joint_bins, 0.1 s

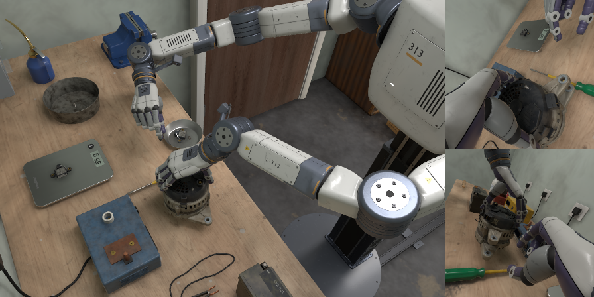R joints 44 51 -41 48 133 -81 -82, 571 -377 139, 0 54 -84, 47 74 48, 20, tips 15 23 125, 15 72 126, 6 43 74, -10 40 66, -22 39 59. L joints 73 -8 -91 62 48 -56 49, 586 -207 136, 0 -1 -100, -84 54 -1, 96, tips 14 16 121, 20 -107 123, 4 -105 125, -13 -101 122, -28 -99 105. Torso joints 846. Base. Camera 833 280 914, -38 -52 -77, -85 53 6

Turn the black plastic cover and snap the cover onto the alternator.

128 128 128 128 128 128 128 53 128 128 128 128 128 128 128 128 128 128 128 128 128 128 128 127 128 128 127 127 129 128 245 130 122 129 129 126 128 127 127 128 127 126 128 128 128 128 128 128 128 128
